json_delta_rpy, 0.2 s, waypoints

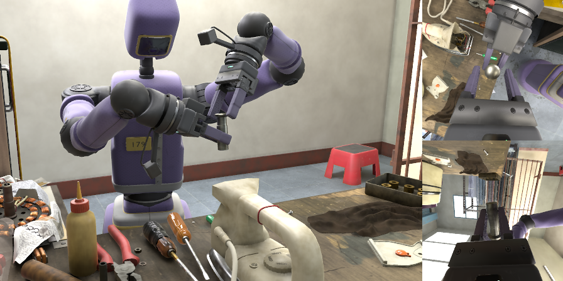R 485 116 156, -14 89 -43, -95 -24 -19, 20. L 473 122 202, 38 -42 -83, -88 -44 -18, 45. Camera 1248 -45 339, -96 18 -23, 18 98 1

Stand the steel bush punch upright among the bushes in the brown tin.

{"right": {"position": {"x": -0.1, "y": 0.0, "z": 0.4}, "grip": 0.14}, "left": {"position": {"x": 3.2, "y": -2.6, "z": -6.1}, "rotation": {"roll": -0.2, "pitch": -0.1, "yaw": -0.2}}}
